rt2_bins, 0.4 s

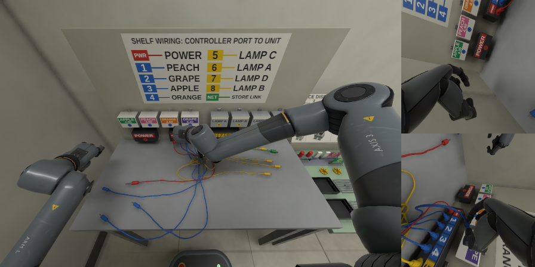R 579 53 177, 76 -17 -62, 18 98 -5, 0, tips 16 34 107, 25 57 110, 6 45 63, -14 43 56. L 459 438 162, 29 52 -81, -95 26 -18, 16, tips 18 -24 108, 26 -69 109, 6 -44 75, -13 -41 67. Base. Camera 131 -3 621, 72 -2 -70, -3 -100 0

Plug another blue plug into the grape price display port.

0 156 118 119 125 129 129 254 127 119 133 128 135 134 128 128 127 128 128 128 128 128 128 128 128 128 212 128 128 128 128 128 128 128 128 128 128 128 128 128 128 128
